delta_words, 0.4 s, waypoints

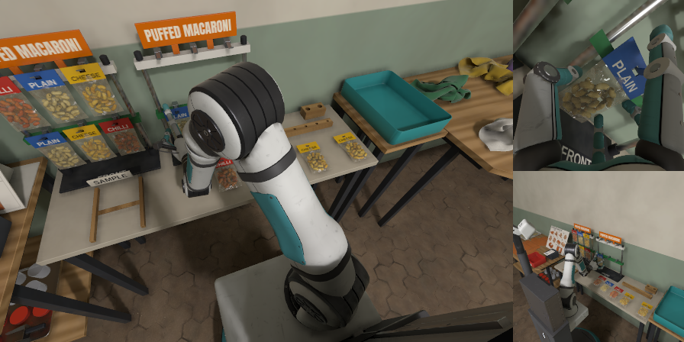R -253 547 610, -33 0 94, 94 0 33, 86, tips 0 -51 146, 102 -32 139, 30 41 147, -29 41 146, -104 -34 137. Base. Camera 680, 0 79 61, 100 0 0

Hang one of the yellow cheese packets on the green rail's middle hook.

R right 5 near 3 open 17t500492500i507497495m505507500r495506500l493498494 B500500500
